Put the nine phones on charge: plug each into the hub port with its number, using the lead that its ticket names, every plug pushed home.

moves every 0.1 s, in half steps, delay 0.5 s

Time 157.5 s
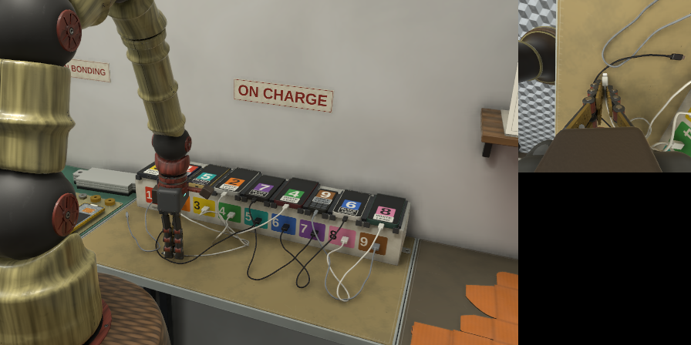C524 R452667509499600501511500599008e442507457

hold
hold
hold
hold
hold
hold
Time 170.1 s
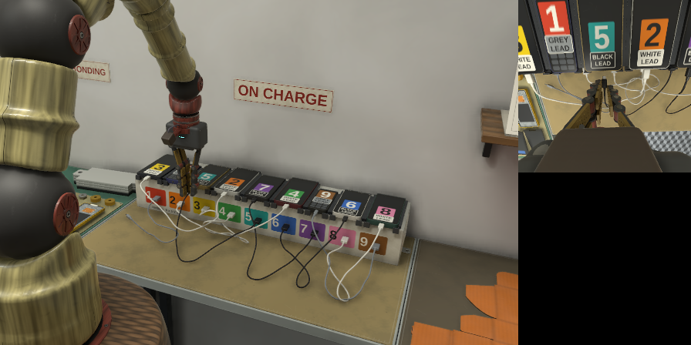C524 R457641543501600504594500465010e441504461

R508496515503500499500
R509494521
R509494521505500498500
hold
hold
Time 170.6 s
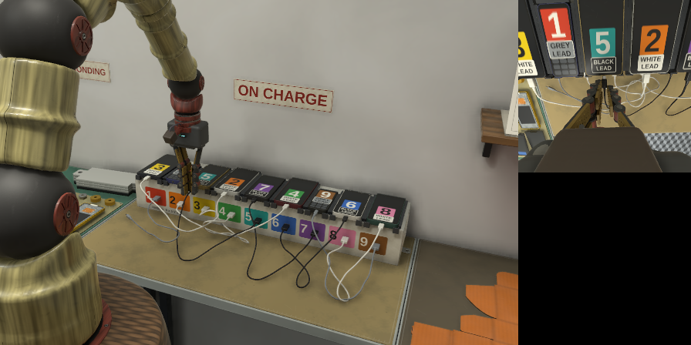C524 R457641545502600504594500465010e441505462

R503496506503500499500
R500496500500500500510
R501496498500500500508
hold
R501498498
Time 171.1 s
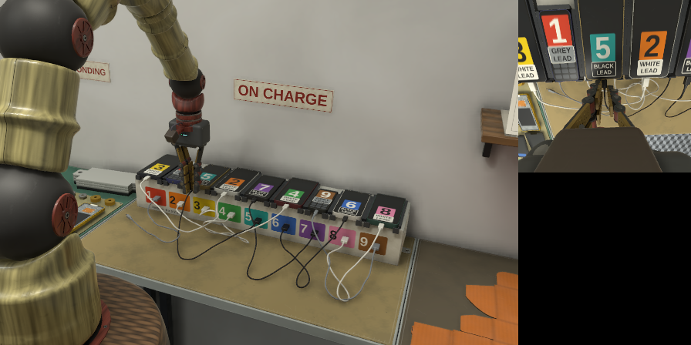C524 R458641547502600504594500465010e441506464

hold
hold
R501492494
R499480488
R493468483
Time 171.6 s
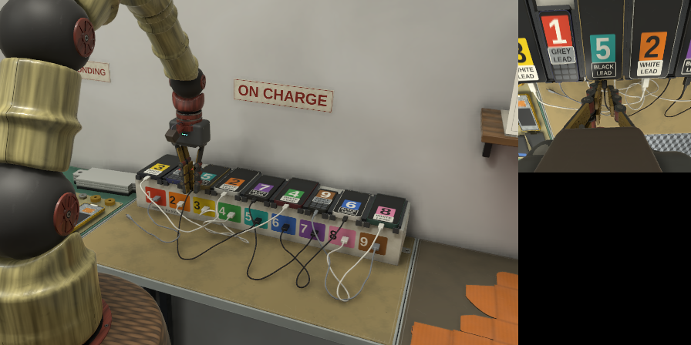C524 R458641547502600503594499465017e441506464

R474466484500494500500
R451476490500484500500
R421482499499466502500
R399484507499448502500
R387484517497436501500
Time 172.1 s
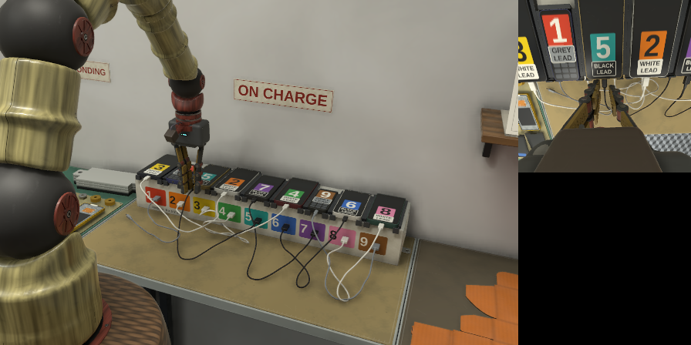C524 R458639546502600504594499465018e441503461

R385492520498434499500
R389508525499434502500
R399530523499434502500
R421560521499436502500
R443582513499438502500
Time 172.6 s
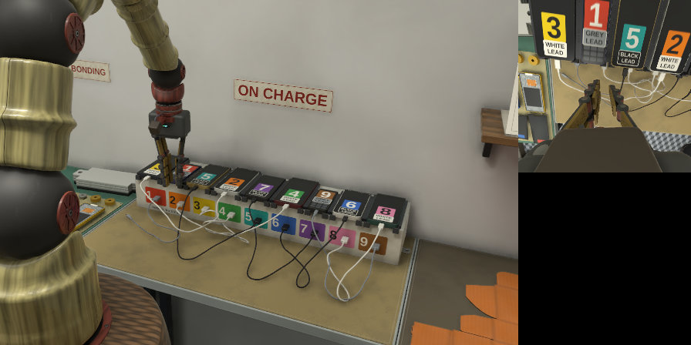C524 R440634545501600504600500491018e431501460

R470584505499450502500
R488566501500466500500
R499536497502484501500
R502514496
hold
